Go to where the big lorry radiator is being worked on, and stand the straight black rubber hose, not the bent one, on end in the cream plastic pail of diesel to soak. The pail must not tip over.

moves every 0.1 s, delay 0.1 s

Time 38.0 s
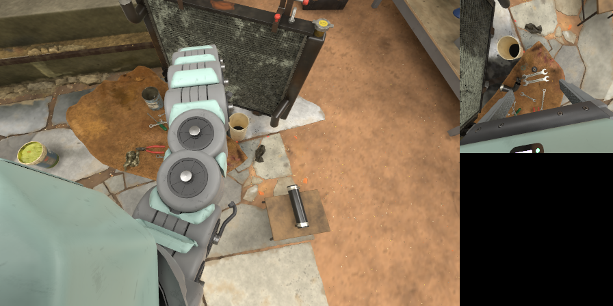C569 R473718375500600500515500401110e475599342

hold
B503501503
B512504512
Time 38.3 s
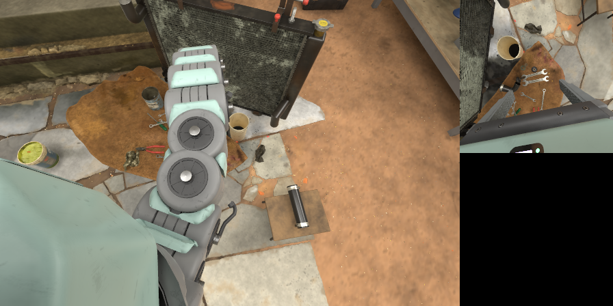C569 R473718375500600500515500401110e476599342

B523508524
B534513535
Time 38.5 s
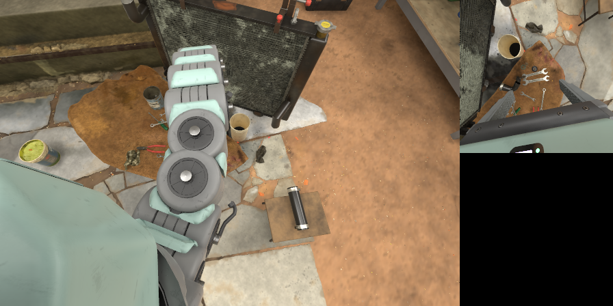C570 R473718374500600500515500401110e476599341

B544517545
B551520553
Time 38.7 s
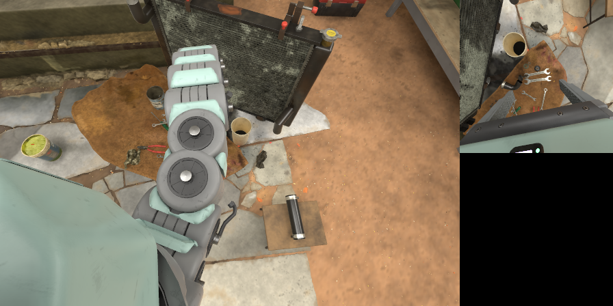C569 R473718375500600500515500401110e475599340

B556522559
B559523562
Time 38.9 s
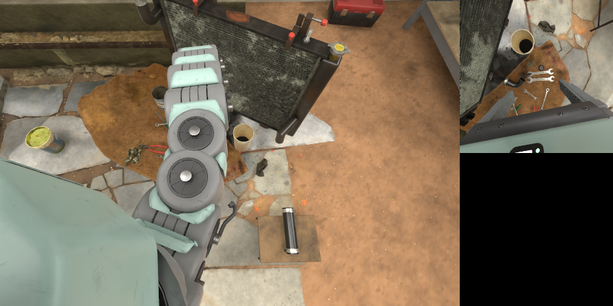C569 R473718375500600500515500401110e475599342

B559523562
B558523560
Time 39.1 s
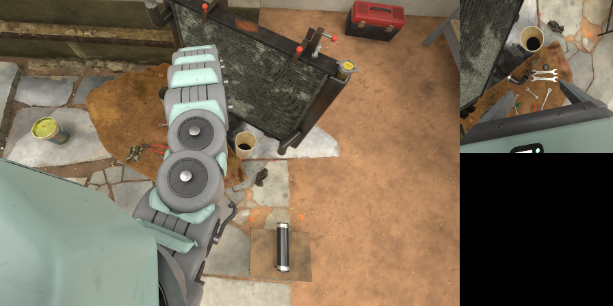C569 R473718375500600500515500401110e475599340

B554522557
B548519551
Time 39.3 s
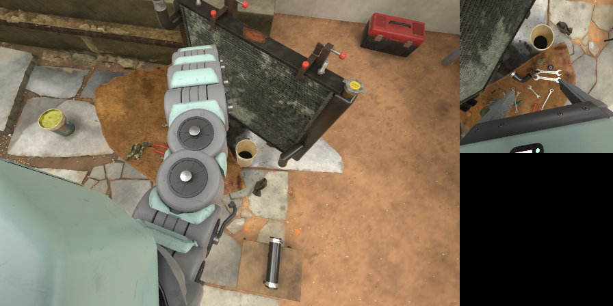C569 R473718375500600500515500401110e475599342

B536510542
B516502532
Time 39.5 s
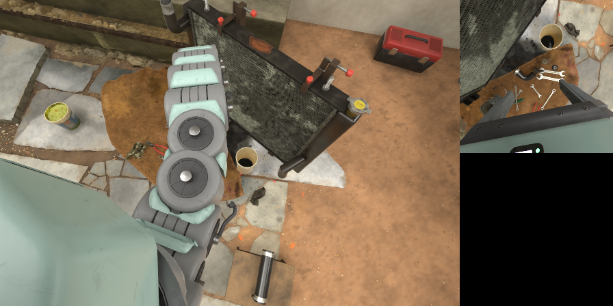C569 R473717375500600500515500401110e475599341

B501499520
B497499509
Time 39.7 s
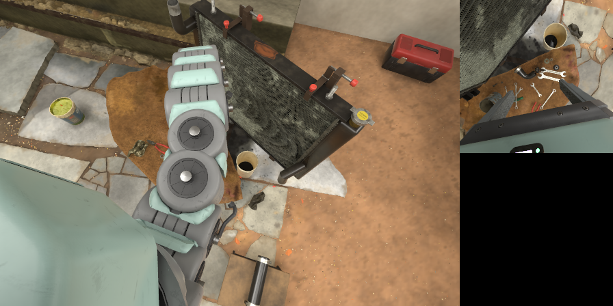C569 R474718375500600500515500401110e476599342

hold
hold
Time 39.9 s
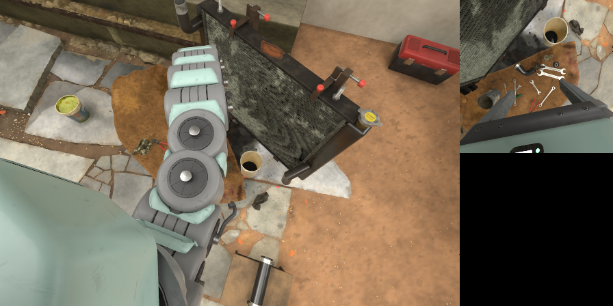C569 R473717375500600500515500401110e475599342

hold
hold
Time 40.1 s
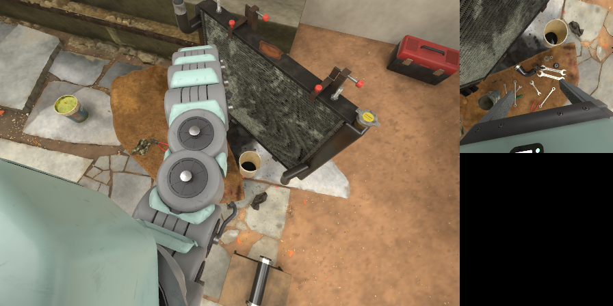C569 R473718375500600500515500401110e475599342

hold
hold
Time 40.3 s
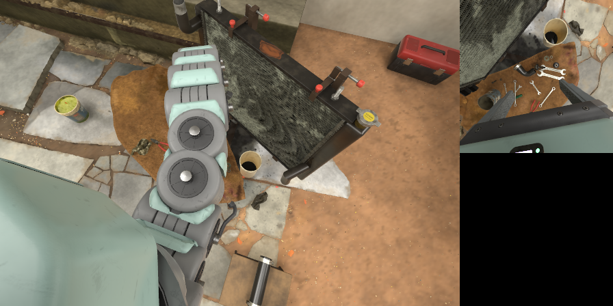C569 R473717375500600500515500401110e475599342

hold
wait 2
R500501500
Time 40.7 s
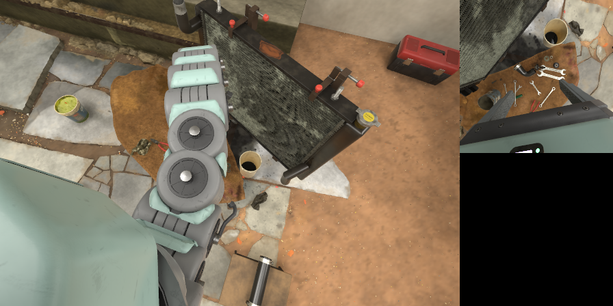C569 R473717375500600500515500401110e475599342

R501503499500499500500
R502505498499498501500
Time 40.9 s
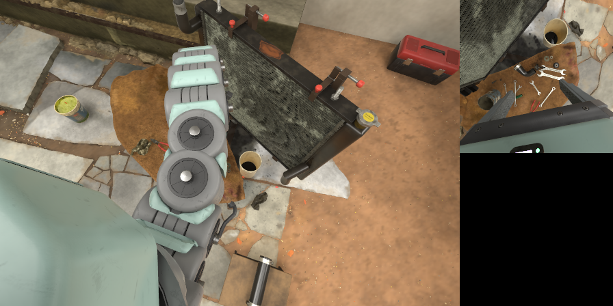C569 R473718375500600500516500401110e475599342

R503507497499498501500
R503510497499497501500
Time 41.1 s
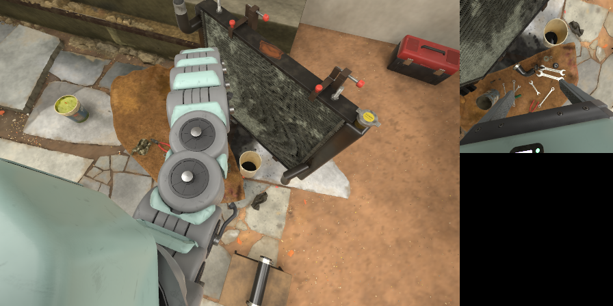C569 R474719374499600499517499401110e476600342

R503513495498496502500
R505515493498496502500
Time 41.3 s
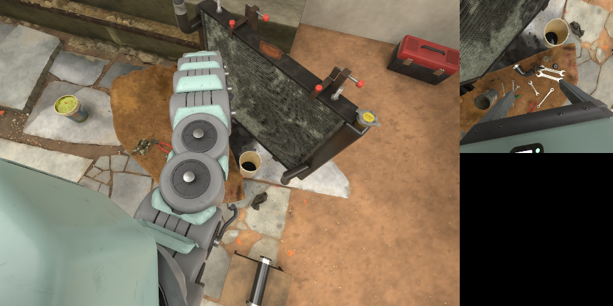C569 R474721374499600498520499402110e477602341

R509516491498495502500
R510517491498495502500
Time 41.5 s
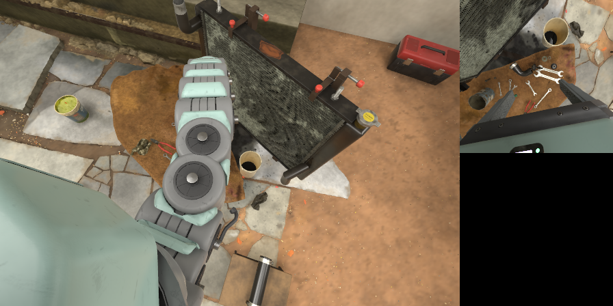C569 R476725372497600496524497403110e481608340

R511521489497494503500e512523494
R513523486497494503500
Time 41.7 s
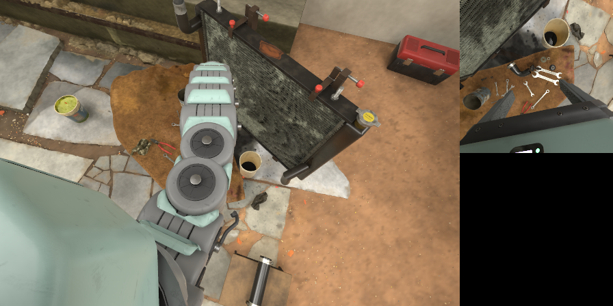C569 R478730369495600493528495404110e483613339

R516524484497494502500
R519526480497493502500
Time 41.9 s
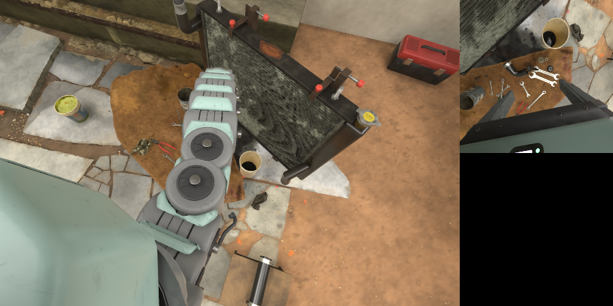C569 R480733367494599492531494405110e485616338

R521527476497493502500
R523528474496493502500
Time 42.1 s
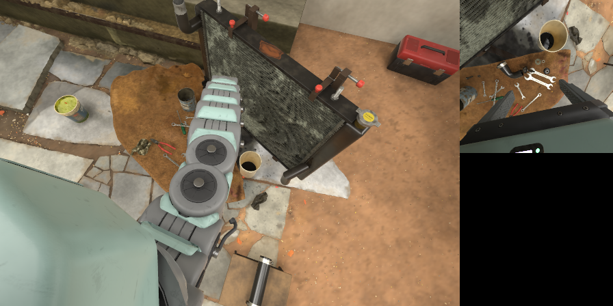C569 R485739363493599489536492407110e488622335

R526529469495493502500
R528530465496492502500
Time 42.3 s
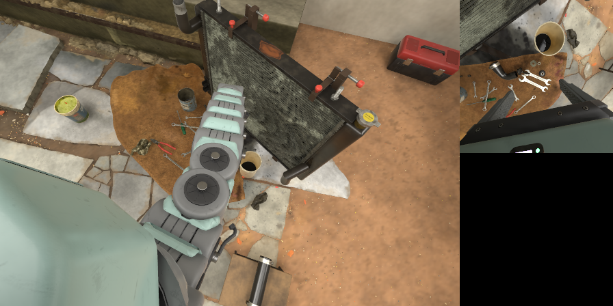C569 R491746355491598484542489410110e493634328

R529530460496492502500
R530530456495492501500
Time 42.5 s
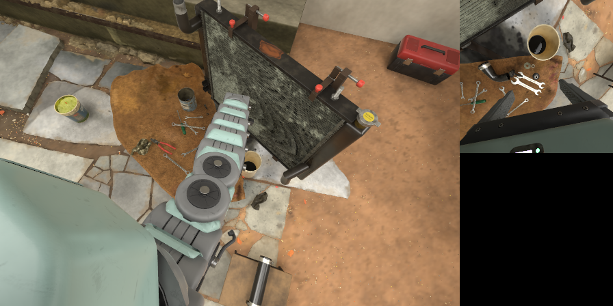C569 R495751349491598481547488412110e495637326

R532528451494492501500
R531527445493492501500e511533467
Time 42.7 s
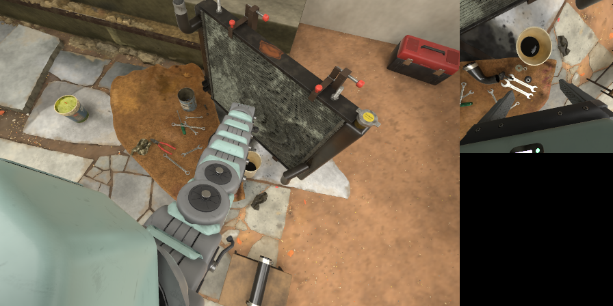C569 R503758337491597476553484417110e499648317

R531525442493492501500e510530465
R529523437493492501500e509532462
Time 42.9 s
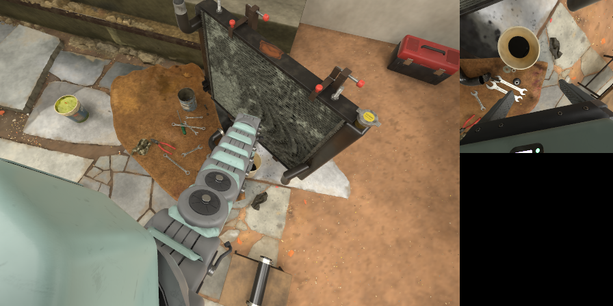C569 R508762328492596472557481420110e501651313

R528520435493491501500e506531459
R527517431492492502500e504529459
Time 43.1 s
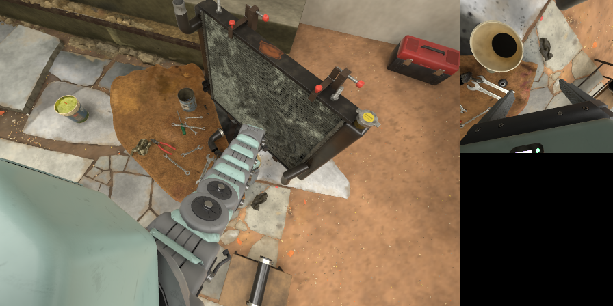C569 R516768311493593465563477426110e503661301

R525514429491492502500e503526459
R522510431491491502500
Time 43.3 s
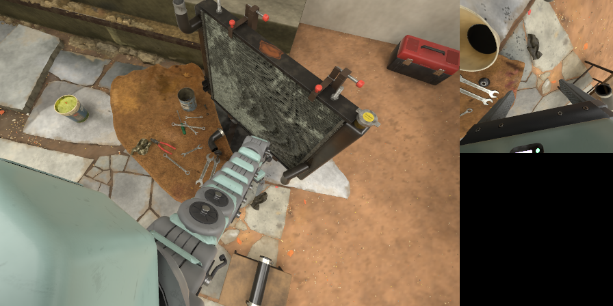C569 R520770300493592461566475430110e504664297

R519507428491492502500
R517503430491492502500
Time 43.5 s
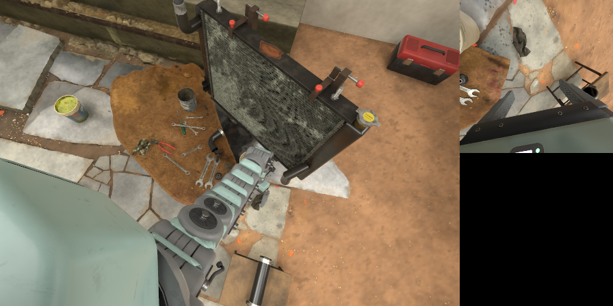C569 R524772285494589454571472436110e504669288

R513500432491492503500
R511497435491493503500
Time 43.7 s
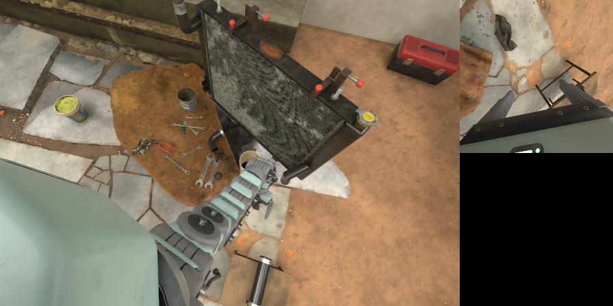C569 R527773270495586449575470442110e504673279

R510495439491493503500
R506493442491493503500e492510468
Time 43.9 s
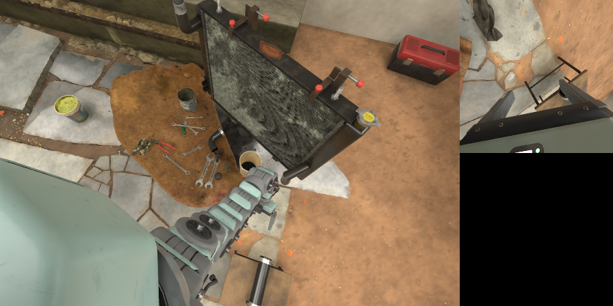C569 R530772253496581442580468449110e502677266

R505491446492494503500e491509470
R503491451493495503500
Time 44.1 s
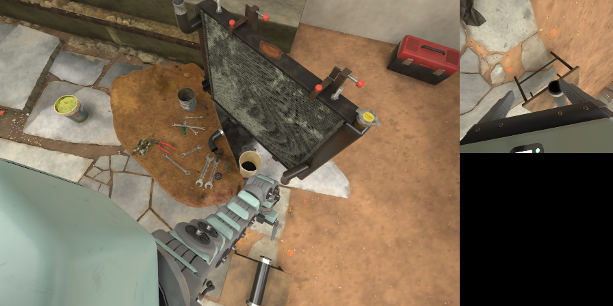C569 R531770245497579438582467454110e502678263

R502490455493495504500
R501489460493495504500
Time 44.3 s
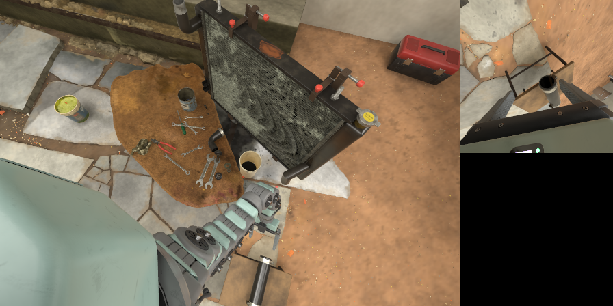C569 R532768234497576435585467458110e500680256

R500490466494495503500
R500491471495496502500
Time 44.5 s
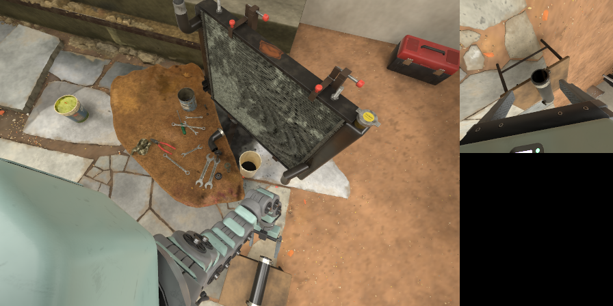C569 R532766226497573431587468463110e499681251

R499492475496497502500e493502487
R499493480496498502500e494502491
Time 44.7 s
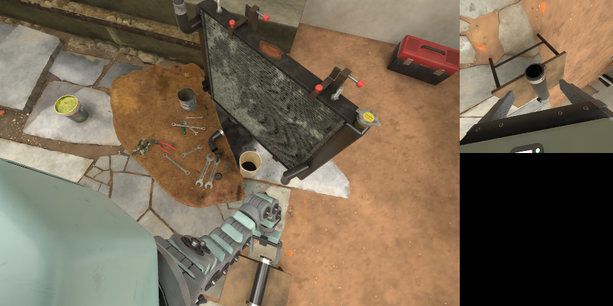C569 R531764219498570429589468467110e497681245

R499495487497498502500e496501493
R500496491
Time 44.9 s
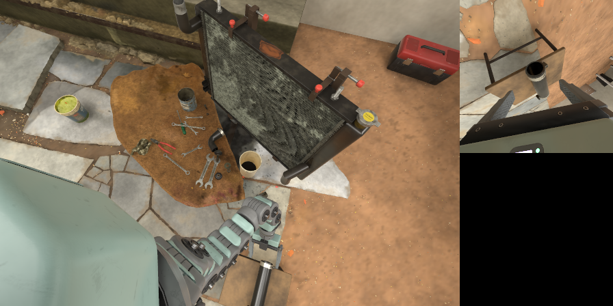C569 R531762216498569427590469469110e496681243

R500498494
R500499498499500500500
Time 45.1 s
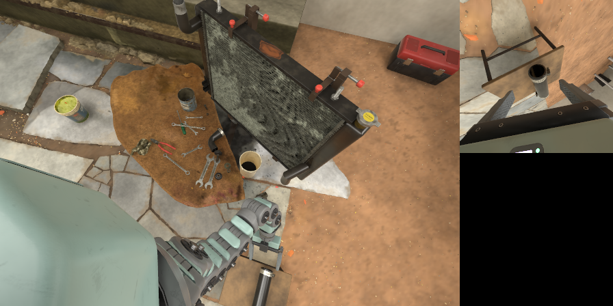C569 R531762215498568427590469469110e495681242

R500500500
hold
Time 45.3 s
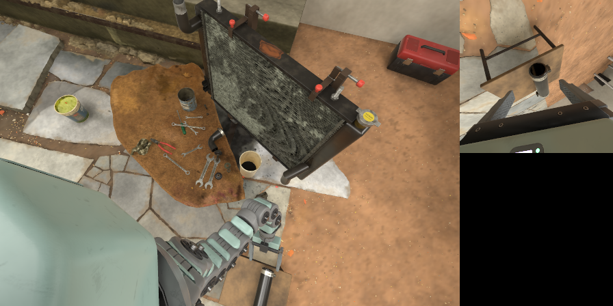C569 R531762215498568426590469469110e495681242

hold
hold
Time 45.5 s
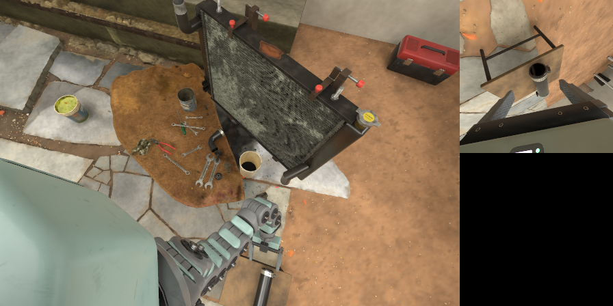C569 R531762215498568426590469469110e496681243

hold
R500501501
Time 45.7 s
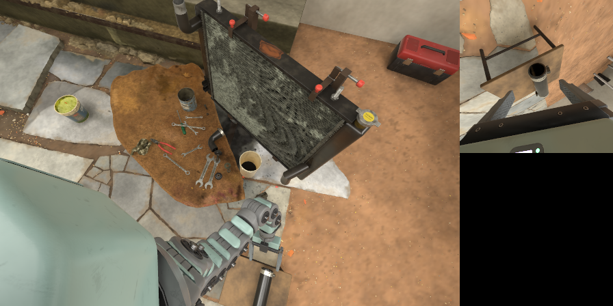C569 R531762215498568426590469469110e496681243

R500505500e499504500
R500508500e499509500
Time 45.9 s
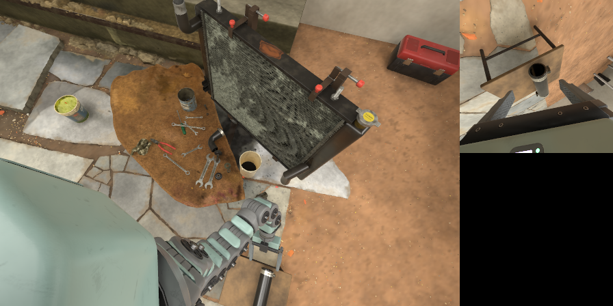C569 R531762215498568426590469469110e496682243

R499508500e499509499
hold
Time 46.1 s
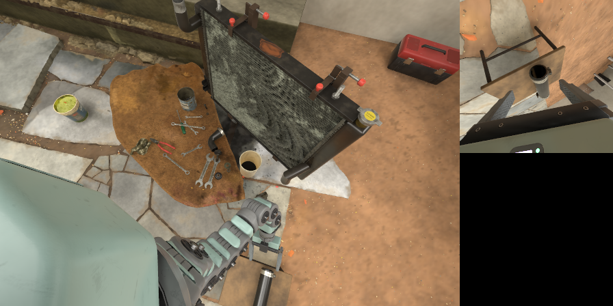C569 R531762215498568426590469469110e495681243

hold
R501500500
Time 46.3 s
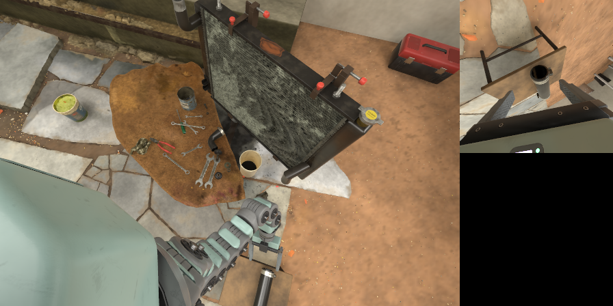C569 R531762215498568426590469469110e495682243

hold
hold
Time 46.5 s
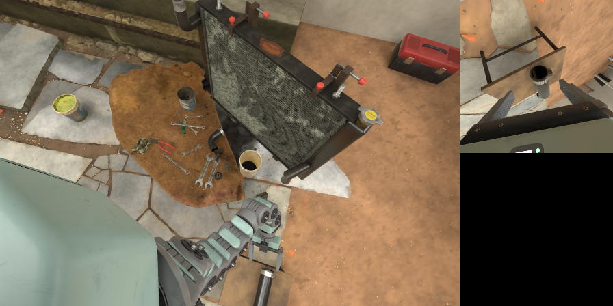C569 R531762215498568426590469469110e495682243

R502502494500500500478
R505506487
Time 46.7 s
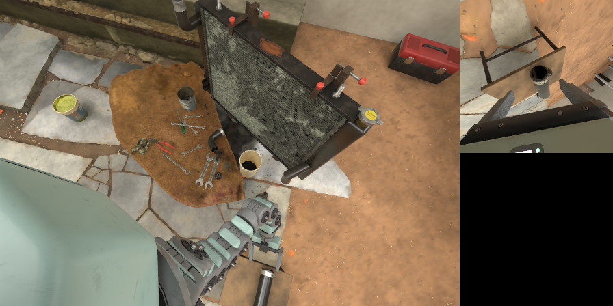C569 R531762214498568426590469469110e496682242

R508511479499500501500
R510515476
